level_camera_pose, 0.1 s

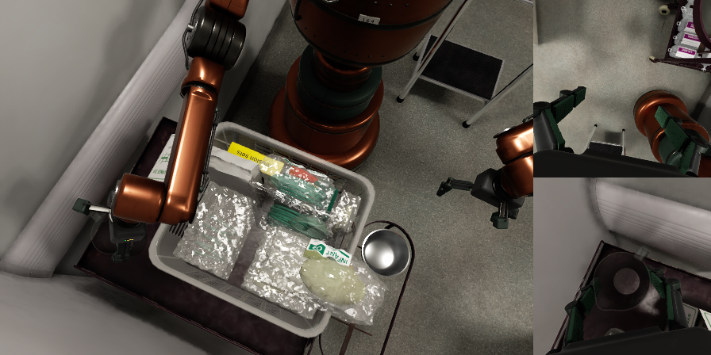R -347 874 132, -46 88 -10, -21 0 98, 94. L 533 1005 229, 0 100 0, -88 0 47, 138. Camera 1766, 0 96 29, 100 0 0
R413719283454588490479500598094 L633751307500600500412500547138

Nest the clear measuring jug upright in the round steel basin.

R414717283454588490479500598088
